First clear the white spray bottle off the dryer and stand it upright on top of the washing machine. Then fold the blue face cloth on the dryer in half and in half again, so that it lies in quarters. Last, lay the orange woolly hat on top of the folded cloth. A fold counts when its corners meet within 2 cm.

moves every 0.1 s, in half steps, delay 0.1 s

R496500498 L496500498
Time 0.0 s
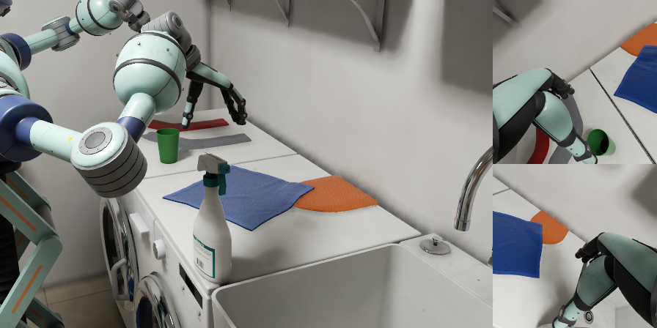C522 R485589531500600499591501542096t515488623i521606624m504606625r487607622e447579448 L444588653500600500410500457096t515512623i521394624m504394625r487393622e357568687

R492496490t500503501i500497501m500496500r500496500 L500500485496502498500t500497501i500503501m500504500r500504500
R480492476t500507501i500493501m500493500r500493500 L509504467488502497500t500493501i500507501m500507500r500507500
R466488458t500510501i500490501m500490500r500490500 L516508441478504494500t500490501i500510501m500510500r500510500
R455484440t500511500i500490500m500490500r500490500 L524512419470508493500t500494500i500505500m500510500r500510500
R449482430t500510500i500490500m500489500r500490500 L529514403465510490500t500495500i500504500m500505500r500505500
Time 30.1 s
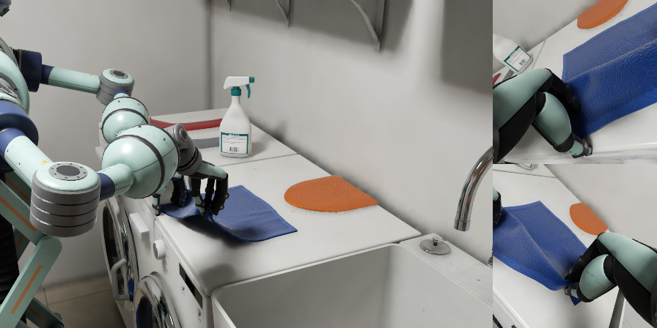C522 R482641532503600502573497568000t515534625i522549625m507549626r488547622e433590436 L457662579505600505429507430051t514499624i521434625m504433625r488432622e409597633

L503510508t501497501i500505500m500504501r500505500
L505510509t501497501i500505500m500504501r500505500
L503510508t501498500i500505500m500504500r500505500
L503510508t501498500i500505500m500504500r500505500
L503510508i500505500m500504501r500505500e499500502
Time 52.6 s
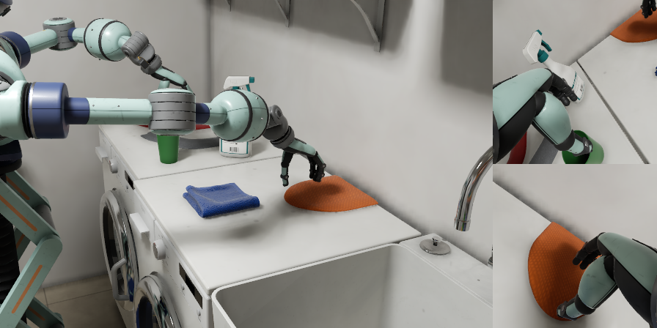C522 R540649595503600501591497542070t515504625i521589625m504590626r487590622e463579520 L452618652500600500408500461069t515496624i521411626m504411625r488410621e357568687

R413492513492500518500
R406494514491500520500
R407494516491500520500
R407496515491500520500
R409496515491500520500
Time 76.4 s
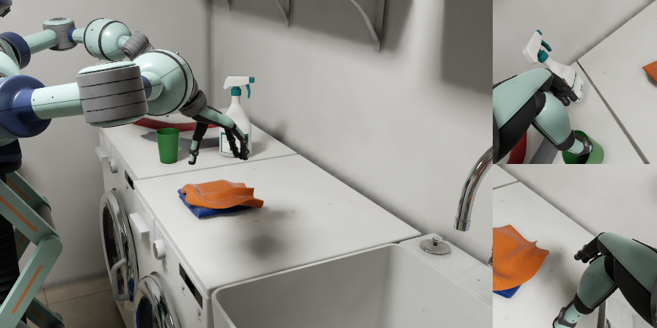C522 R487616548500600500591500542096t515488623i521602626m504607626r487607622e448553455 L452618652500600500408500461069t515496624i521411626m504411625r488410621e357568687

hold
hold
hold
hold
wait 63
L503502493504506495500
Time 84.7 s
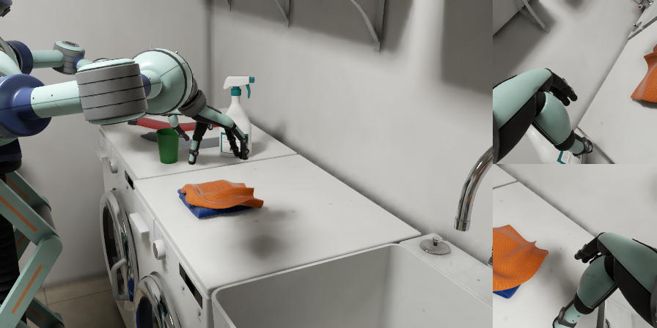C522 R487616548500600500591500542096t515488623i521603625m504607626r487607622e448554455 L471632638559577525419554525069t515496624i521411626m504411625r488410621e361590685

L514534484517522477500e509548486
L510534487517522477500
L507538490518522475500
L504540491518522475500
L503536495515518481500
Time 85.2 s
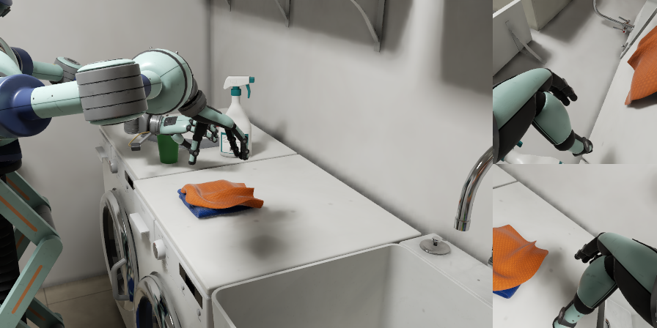C522 R487616548500600500591500542096t515488623i521603625m504607626r487607622e448554455 L475641634578558522440563549069t515496624i521411626m504411625r488410621e358604682

L499528497510514487500
L499520497505508494500
R496498498 L497512497
L497502497501500498500
hold
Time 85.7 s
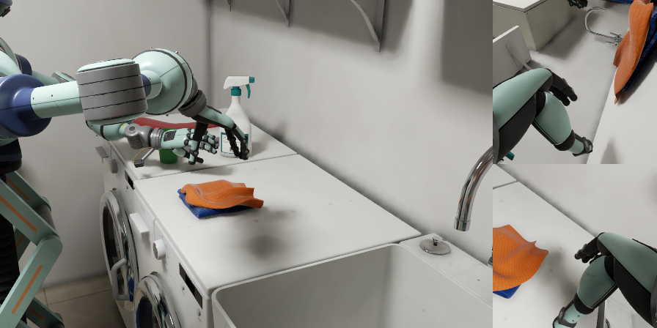C522 R487616548500600500591500542096t515488623i521603625m504607626r487607622e448554455 L476648633584551518449563558069t515496624i521411626m504411625r488410621e356611680

hold
L499496497
hold
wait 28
L495482497t500502500i500497500m500497500r500498500
L492462498499498502500t500506500i500494500m500494500r500494500e513476506
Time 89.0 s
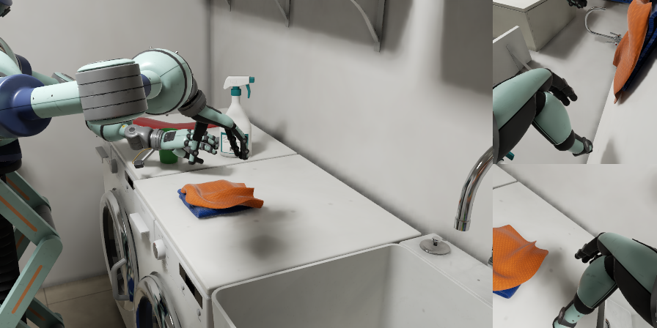C522 R487616548500600500591500542096t515488623i521604625m504607626r487607622e448554455 L476648633584551519449564558070t515496624i521411626m504411625r488410621e356610680

L487440499494492508500t500509500i500491500m500491500r500491500e522444515
L485426500486484516500t500510500m500490500r500490500e526428516
L478422501484478521500t500510499i500493500m500489500r500490500e522426515
L469424501483476523500t500507499i500494499r500492500e516428512
L459430503481476522500i500494499r500496500e511430509
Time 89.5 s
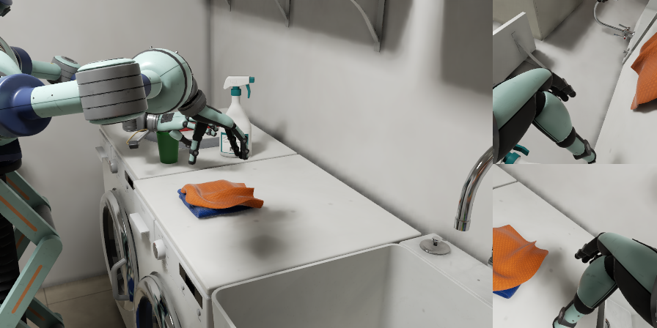C522 R487616548500600500591500542096t515488623i521604625m504607626r487607622e448554455 L472631634575562523435562545096t515510624i521399625m503396626r488396622e358592685

L454434505480476524500e502434510
L449438505482476525500e499444506
L448440507482476525500e495448506
L451450506484480521500e499452502
L458458505485482517500
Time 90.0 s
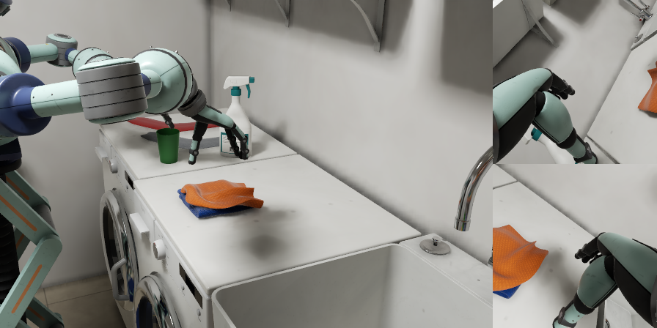C522 R487616548500600500591500542096t515488623i521604625m504607626r487607622e448553455 L459616636555580525416552519096t515512623i521396625m504394626r488393622e354577688

L468468503490486513500
L478474501493490510500
L487486500
L494494499499498502500
L498498499
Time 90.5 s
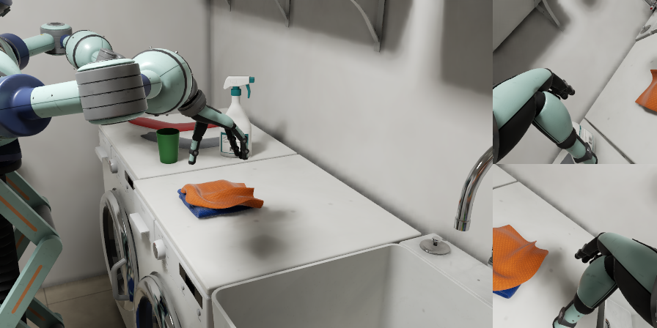C522 R487616548500600500591500542096t515488623i521604625m504607626r487607622e448553455 L453610636545586524411545507096t515512623i521396625m504394626r488393622e353572688

hold
hold
hold
hold
hold
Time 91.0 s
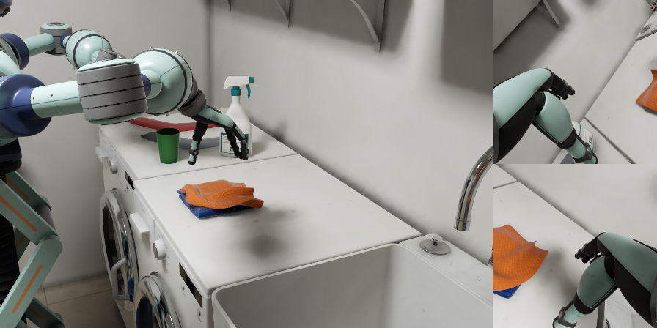C522 R487616548500600500591500542096t515488623i521604625m504607626r487607622e448554455 L453610636545586524411545507096t515512623i521396625m504394626r488393622e353572688

hold
hold
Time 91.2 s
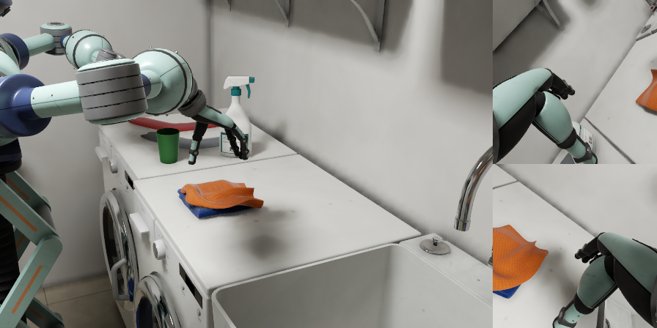C522 R487616548500600500591500542096t515488623i521604625m504607626r487607622e448554455 L453610636545586524411545507096t515512623i521396625m504394626r488393622e353572688

hold
hold
hold
hold
hold
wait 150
done
